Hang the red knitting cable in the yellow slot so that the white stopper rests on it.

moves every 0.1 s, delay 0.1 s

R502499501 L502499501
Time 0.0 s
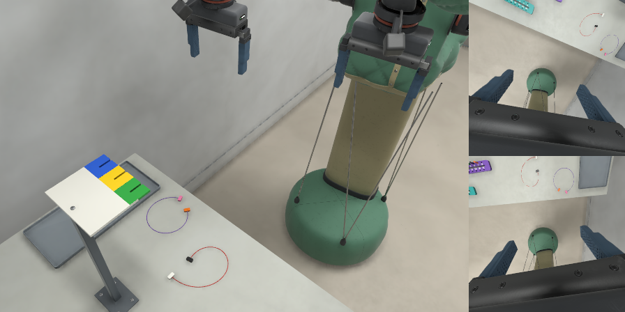C546 R491608429500600500415500553110e456570549 L559597387500600500415500553110e683569379

L502499500
R502502500e501506491 L502502500e494508499
R502506500e501510491 L502506500e494512499
R502511500e501515491 L502511501e494517499
R502513500e501518492 L502514501e494519499
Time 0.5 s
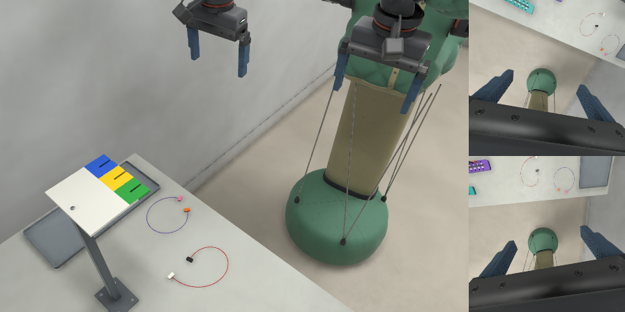C546 R491610429500600500415500553110e456572549 L559599387500600500415500553110e683570379

R502517501e500522492 L502518501e494523499
R502520501e500524492 L502520500e494526498
R502524501e500525492 L502524500e494528498
R502526500e500527492 L502526501e494529498
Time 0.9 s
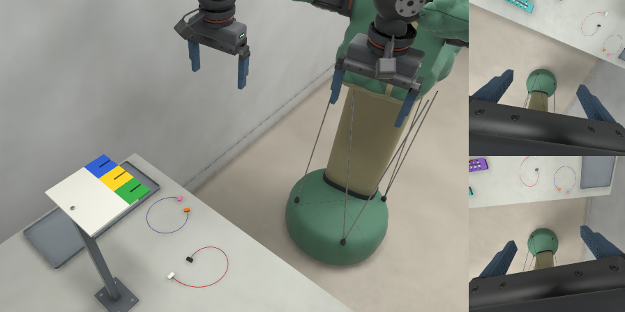C546 R491618429500600500415500553110e456579549 L559608387500600500415500553110e683578379

R502524500e500527492 L502525501e494528498
R502521501e500525492 L502521501e494526499
R502520501e501524492 L502520500e494526499
R502520501e501525492 L502520501e494527499
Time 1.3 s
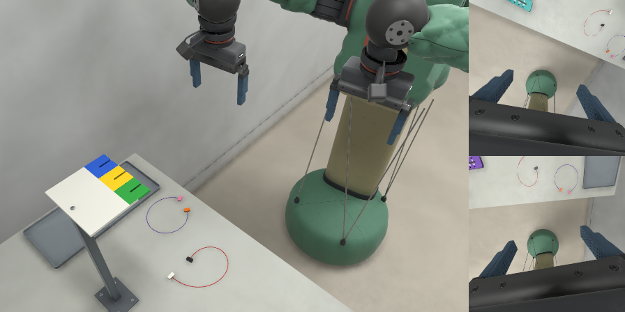C546 R491629429500600500415500553110e455589549 L559618387500600500415500553110e683588379

R502520500e501525491 L502521501e494527499
R502521500e500526492 L501522501e494527499
R502522500e500525492 L501522500e494527499
R501520501e500524492 L502520500e494526499
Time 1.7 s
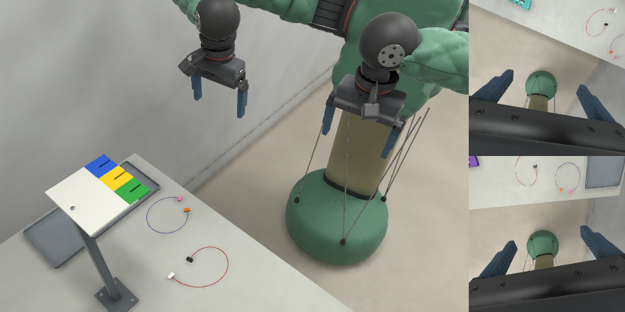C546 R491638428500600500415500553110e455598549 L559627388500600500415500553110e683597379

R502520501e501524492 L502520500e495526499
R502519501e501525492 L502520501e494526499
R502521500e500526492 L502522501e494527499
R501522500e500526492 L502522501e494527498
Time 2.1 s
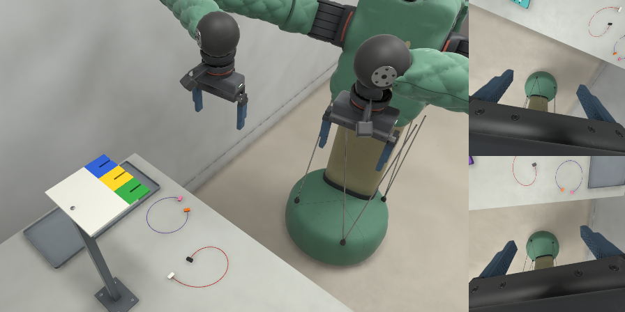C546 R491647429500600500415500553110e455607549 L559637388500600500415500553110e683606379

R501520500e500523492 L501520500e494525499
R502519501e501523493 L501519500e494525499
R502520501e501525493 L502521500e495527499
R502521501e501526492 L502522501e495527499
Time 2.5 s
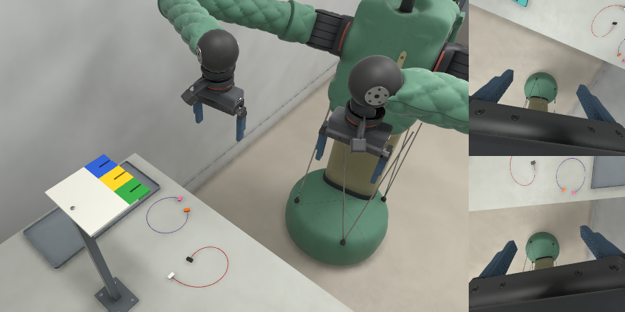C546 R491656429500600500415500553110e455617549 L559646387500600500415500553110e683615379

R502522500e500526492 L502522501e495527499
R502521500e500525492 L502520501e494526499
R501520500e500524493 L502520500e495526499
R501520501e501524493 L501521500e495526499
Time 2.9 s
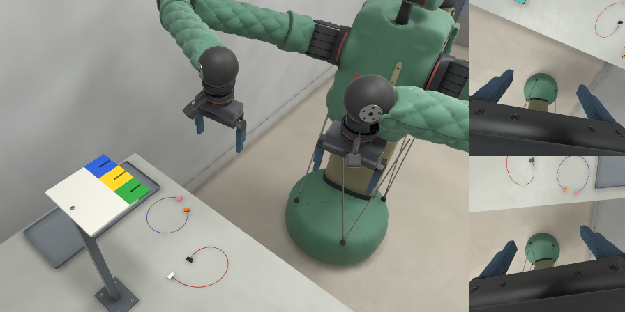C546 R491666428500600500415500553110e455626549 L559655387500600500415500553110e683625379

R502522501e500526493 L501523500e495528499
R502521500e500525493 L501521501e495527499
R502521500e500524493 L502521501e495526498
R502518500e501522493 L502518501e495524499
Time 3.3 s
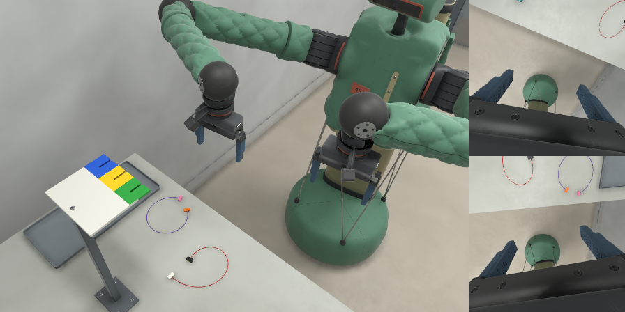C546 R491675428500600500415500553110e455635549 L559664387500600500415500553110e683634379

R502519501e501524493 L502519500e495525499
R501520501e500525493 L502521500e495526499
R501521501e500525493 L501521500e495526498
R501518500e500522493 L501519501e495524499
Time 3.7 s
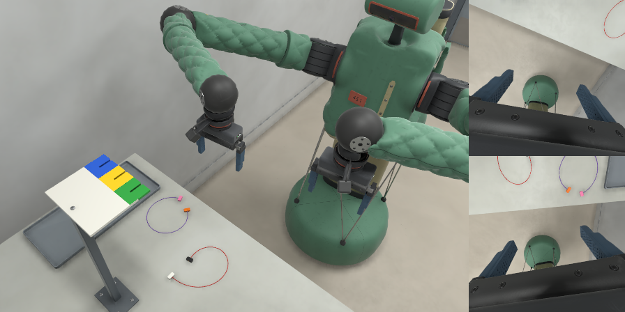C546 R491683429500600500415500553110e455644549 L559672387500600500415500553110e683643379

R502517500e501522493 L502517501e495523499
R502515500e501521493 L502515501e495523500
R502511500e501518493 L502511500e495520500
R501506501e501513494 L501507500e495514500
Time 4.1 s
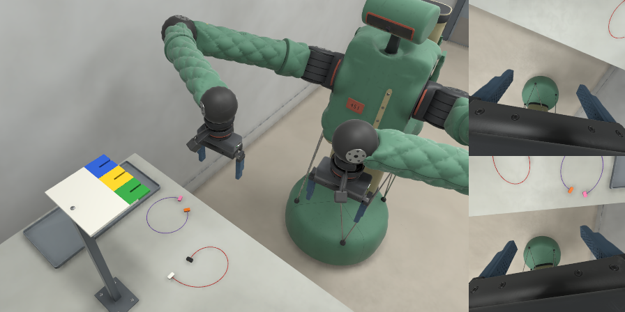C546 R491691428500600500415500553110e456652549 L559680387500600500415500553110e683651379

R501503501 L501503501
L501500501
hold
hold
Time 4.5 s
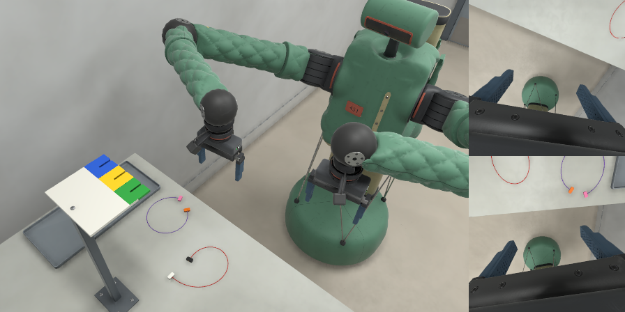C546 R491693429500600500415500553110e456655549 L559682388500600500415500553110e682653380

hold
R501499500500500500491
R500499498500502500500
R498501495500504500483
R496503491500508501500
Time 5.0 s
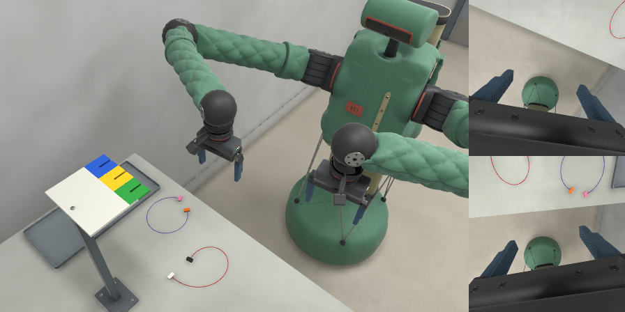C546 R491693428500600500416500555096e456655549 L559682387500600500415500553110e682654380

R493506487500512501492
R490508482500516500500
R487510479500518500491
R486511478500520500500e504503478
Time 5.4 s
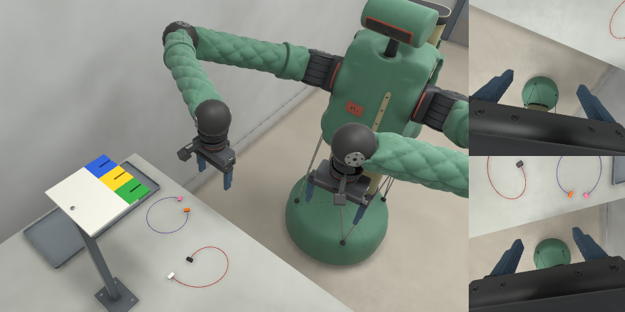C546 R487696422500600501428500569076e456655545 L559682387500600500415500553110e682654380

R486511478499520500492e505502477
R487511477499520501500
R487511477500520501491
R486512477500521501500
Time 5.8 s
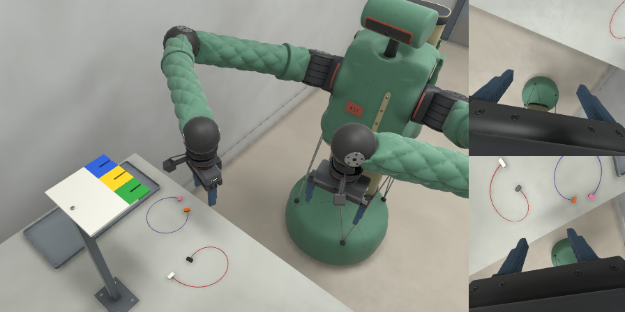C546 R481701412500600500451500587059e458656538 L559682387500600500415500553110e682654380

R486512478499520500492
R486512478499520500500
R487512477500520500491e508505472
R487513477500521501500
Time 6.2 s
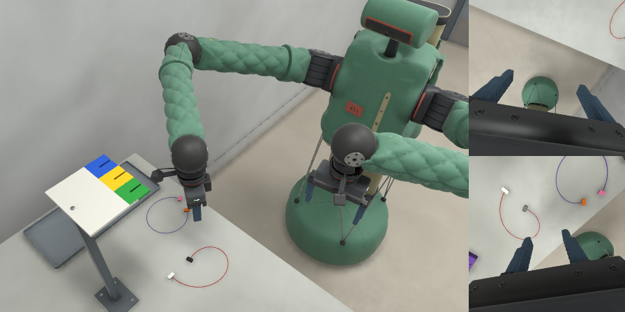C546 R474707402501600500478500598042e460657530 L559682387500600500415500553110e682654380

R487513478500520501492
R486514479499520501500
R487514479499520501500
R487514479499521500500
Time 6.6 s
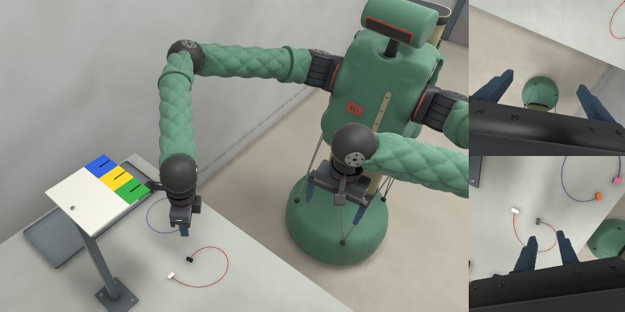C546 R468713393500600500507500600034e463659521 L559682387500600500415500553110e682653380

R487515479500521500500
R487515480500520501500
R488516480500520501500e512511470
R489518481499519501500e512511470
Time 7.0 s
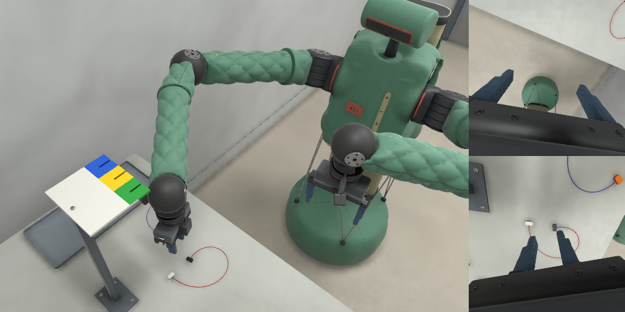C546 R463720384500600501536499593034e466662512 L559682387500600500415500553110e682653380

R490519483499519500500
R491518486499516500500
R493516489500513501500
R496513493500508501500
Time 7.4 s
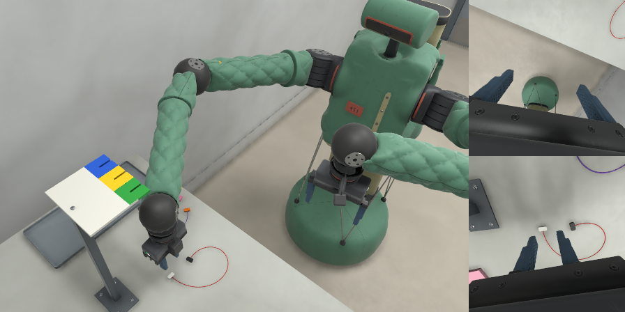C546 R458728377500600500558500581034e469665505 L559682387500600500415500553110e682653380

R498508497500505500500
hold
R501500500
hold
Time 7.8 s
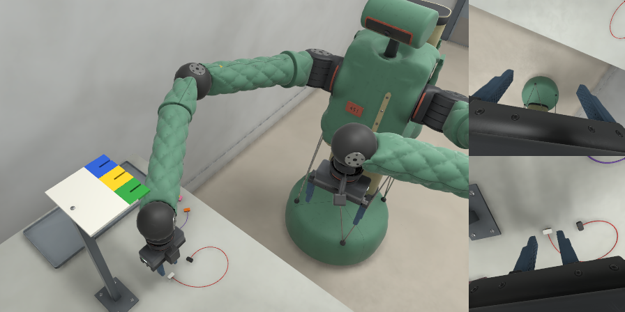C546 R457732376500600501564499577034e470667502 L559682387500600500415500553110e683653380

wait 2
L501499501
R501497502
R502497502
hold
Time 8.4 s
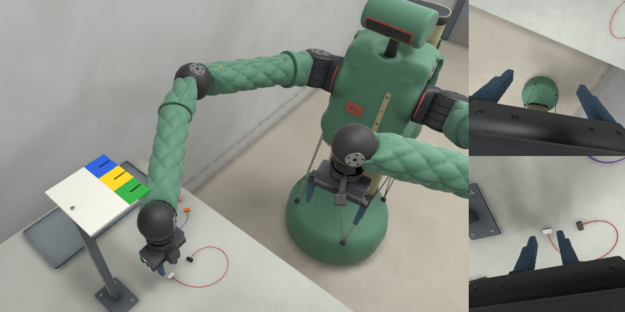C546 R457732376500600501564499577034e470667502 L559682387500600500415500553110e683653380

R501498501
hold
R501498501
R501500501
R501504501
R500510501499500501500
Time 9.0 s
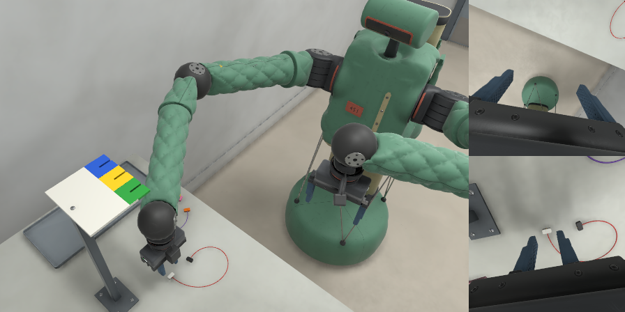C546 R457732376500600500563500577034e470667502 L559682387500600500415500553110e683653380

R500517500
R500520501
R500518501
R500512501
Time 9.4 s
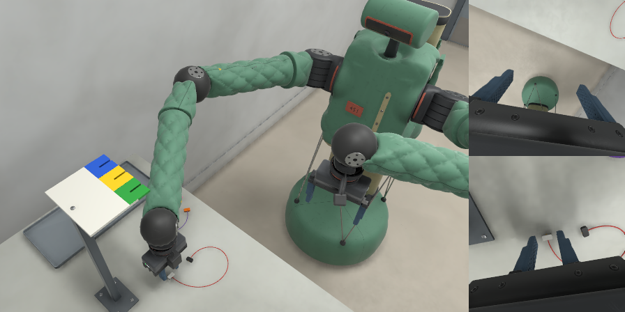C546 R457740376499600500563500577034e469670502 L559682387500600500415500553110e683653380

R501508501
R501503501
hold
R501499500500500500476
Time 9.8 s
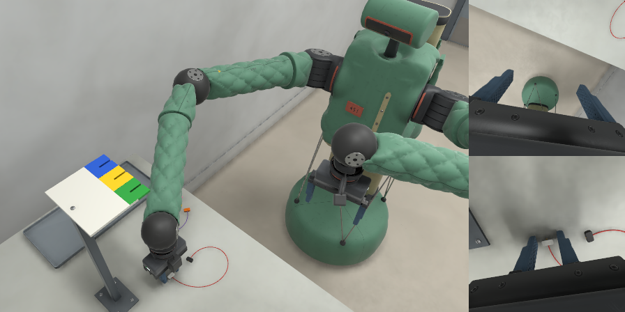C546 R457743376499600500563501577034e468672502 L559682387500600500415500553110e683653380

hold
R501498501
hold
hold
